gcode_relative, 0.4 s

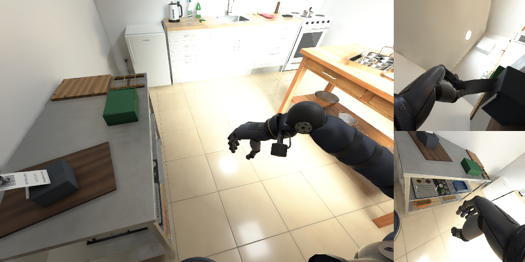R 421 -209 180, 0 0 -100, 71 71 0, 35, tips 15 22 124, 21 71 125, 4 72 125, -12 73 121, -27 74 109. L 448 532 155, 91 -11 -39, -30 47 -83, 0, tips 15 -40 125, 24 -53 126, 6 -52 125, -10 -40 61, -21 -40 56. Base. Head -9 46. Camera 129 -13 610, 69 -11 -72, -16 -99 0

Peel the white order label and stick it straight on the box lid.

T1 G91 G1 X0.0 Y0.0 Z0.0 A0.0 B0.0 C0.0 S34.8
T2 G91 G1 X-7.7 Y-3.7 Z47.1 A1.0 B0.5 C3.1 S0.0
T2 M100 (ring) -1.0 -0.3 -0.6
